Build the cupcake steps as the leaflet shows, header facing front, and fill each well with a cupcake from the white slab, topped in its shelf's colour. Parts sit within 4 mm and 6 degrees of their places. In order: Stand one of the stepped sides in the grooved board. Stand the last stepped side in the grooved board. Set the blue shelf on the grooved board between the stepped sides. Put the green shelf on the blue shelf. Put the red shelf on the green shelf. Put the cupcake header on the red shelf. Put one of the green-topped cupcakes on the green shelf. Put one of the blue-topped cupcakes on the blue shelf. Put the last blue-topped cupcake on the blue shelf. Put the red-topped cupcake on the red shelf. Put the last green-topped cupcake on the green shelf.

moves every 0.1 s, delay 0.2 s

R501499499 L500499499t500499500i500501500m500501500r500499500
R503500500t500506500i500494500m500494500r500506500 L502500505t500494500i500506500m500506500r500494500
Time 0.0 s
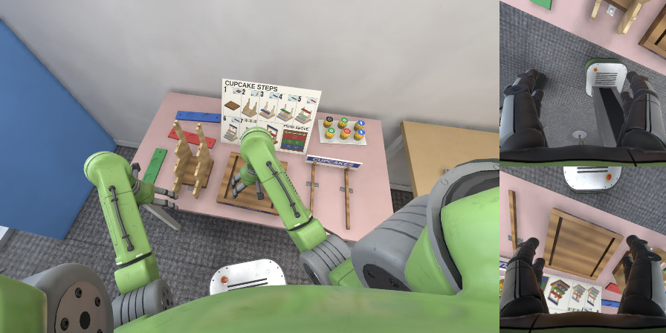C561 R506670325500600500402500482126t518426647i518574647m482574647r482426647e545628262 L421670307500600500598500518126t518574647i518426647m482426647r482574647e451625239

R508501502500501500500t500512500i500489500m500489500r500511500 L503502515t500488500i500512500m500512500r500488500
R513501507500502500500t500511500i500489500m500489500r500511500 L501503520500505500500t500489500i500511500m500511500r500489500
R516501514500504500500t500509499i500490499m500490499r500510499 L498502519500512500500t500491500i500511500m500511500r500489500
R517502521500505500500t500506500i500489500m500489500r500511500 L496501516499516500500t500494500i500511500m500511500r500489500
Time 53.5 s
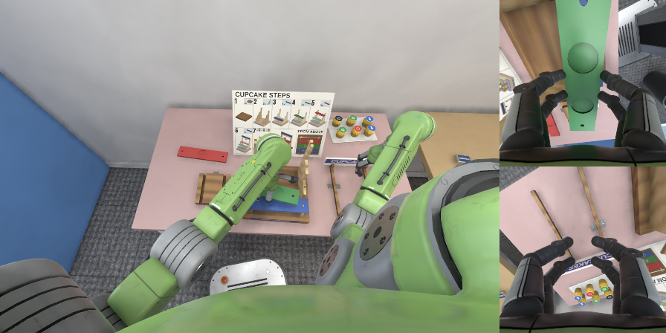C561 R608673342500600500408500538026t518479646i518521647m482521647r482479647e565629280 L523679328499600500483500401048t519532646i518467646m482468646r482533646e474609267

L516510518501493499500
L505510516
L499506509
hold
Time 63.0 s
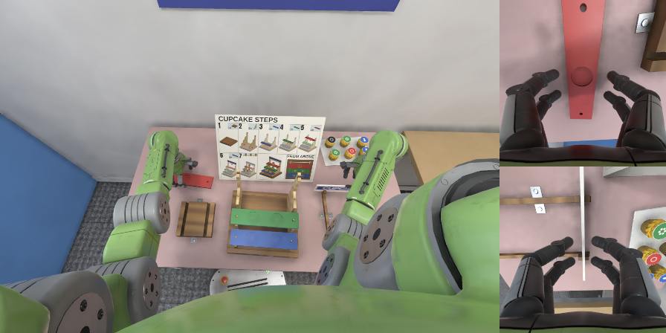C561 R601691341500600501502499600026t518479646i518521647m482521647r482479647e560632275 L429711355500600500486500401071t518544646i518457646m482456646r482544646e442619285

hold
L501507501
L502514501t500497500i500503500m500503500r500497500
L501517500t500495500i500506500m500507500r500493500
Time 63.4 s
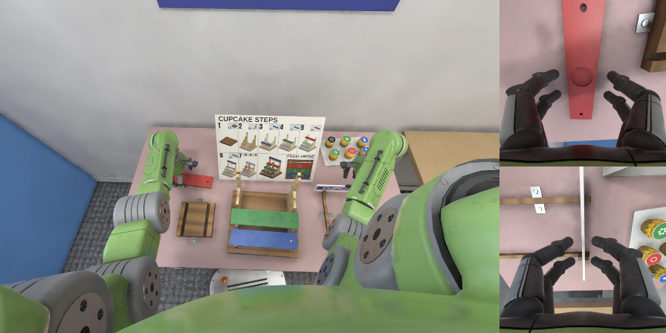C561 R601691341500600501502499600026t518479646i518521647m482521647r482479647e560632275 L429712355500600500486500401071t518544646i518457646m482456646r482544646e442619285

L500516499t500486499i500520498m500520498r500480498
L500509499t500497500i500505500m500504500r500495500
L500502499t500503501i500496501m500495501r500504501
Lt500505501i500492501m500492501r500506501
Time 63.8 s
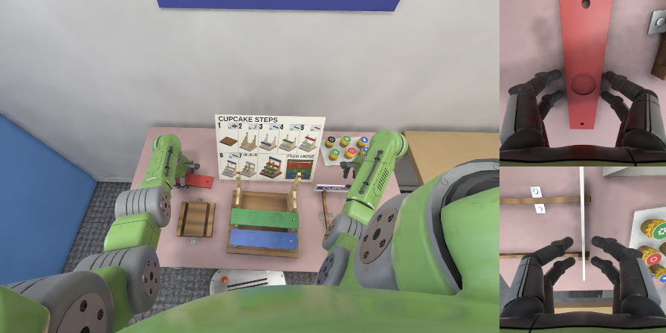C561 R601691341500600501502499600026t518479646i518521647m482521647r482479647e560632275 L429719356500600500486500401052t518535646i518467646m482467646r482535646e442619289

Lt500498501i500499501m500502501r500501501
Lt500495500i500500501
Li500501500m500505500
Lt500494500m500505500
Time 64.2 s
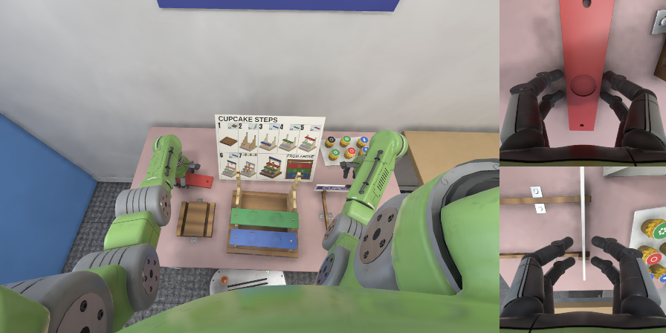C561 R600691341500600501502499600026t518479646i518521647m482521647r482479647e560632275 L429719356500600501486500401059t518538647i518463647m482462647r482538646e442619289

Lt500494500i500499500m500505500
Lt500499500i500502500m500502500r500498500
Lt500485496i500523495m500524494r500477495
Lt500471490i500543484m500543483r500457485
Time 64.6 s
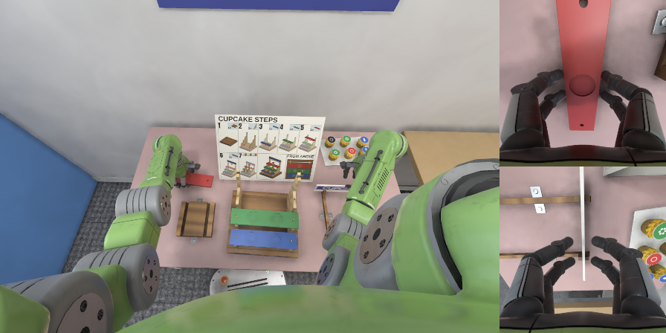C561 R600691341500600501502499600026t518479646i518521647m482521647r482479647e560632275 L429719356500600500486500401054t518533647i518463647m482465647r482538647e442619289

L499501497t500461482i500552473m500553471r500449475
L499497498i500551475m500552473r500451476
L500493498
L500485499t500463484i500551475
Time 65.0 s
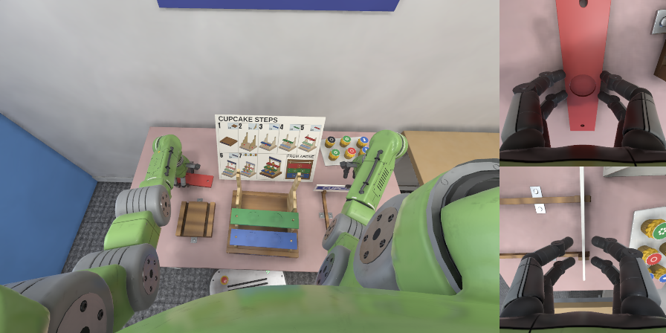C561 R601691341500600501502499600026t518479646i518521647m482521647r482479647e560632275 L429719356500600500486500401049t518532646i518467646m482468646r482533646e442619289

L500482499m500552473
L500487499
L500495498
hold
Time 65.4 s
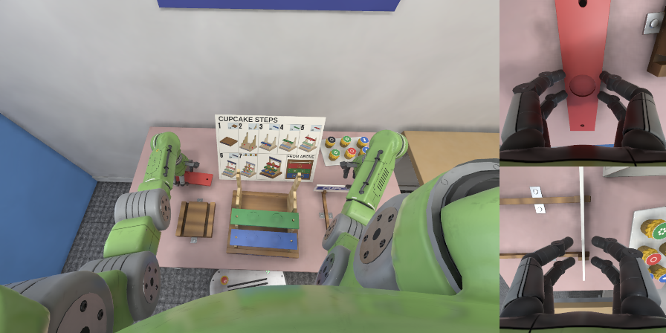C561 R601691341500600501502499600026t518479646i518521647m482521647r482479647e560632275 L429713356500600500486500401049t518532646i518467646m482468646r482533646e442619286

hold
hold
hold
L500488498
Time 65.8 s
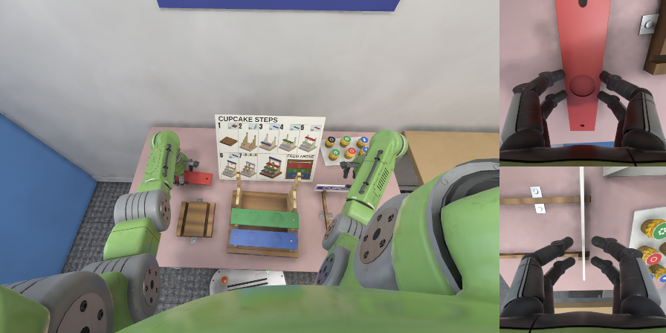C561 R601691341500600501502499600026t518479646i518521647m482521647r482479647e560632275 L430713355500600500486500401049t518532646i518467646m482468646r482533646e442619286

L501476497
L504464492
L508456486
L512454479500499500500
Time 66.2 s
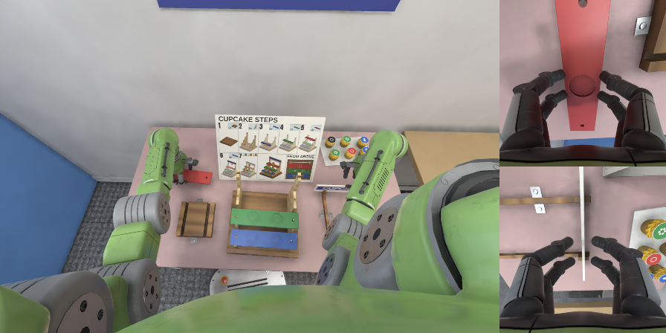C561 R601691341500600501502499600026t518479646i518521647m482521647r482479647e560632274 L430706355500600500486500401049t518532646i518467646m482468646r482533646e443618281

L517457472
L521462466499499500500
L524466463
L527470462498499499500e509495465
